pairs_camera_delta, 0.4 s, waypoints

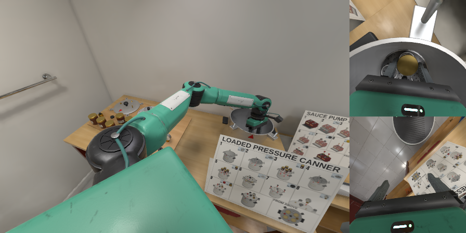R 369 248 185, 0 75 66, -54 -55 63, 110. L 472 117 692, 13 90 41, -91 28 -31, 56. Base. Head 57 41. Camera 1455, 0 -75 -66

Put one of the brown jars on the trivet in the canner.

R: position x=+0 y=+0 z=+0 rotation rx=+0.0 ry=+0.0 rz=+0.0 | L: position x=-2 y=+8 z=+8 rotation rx=-1.0 ry=+0.3 rz=-0.3 grip=-10 | base forward=+0 left=+0 turn_left=+0.0 | head pan=-0.1 tilt=+0.0
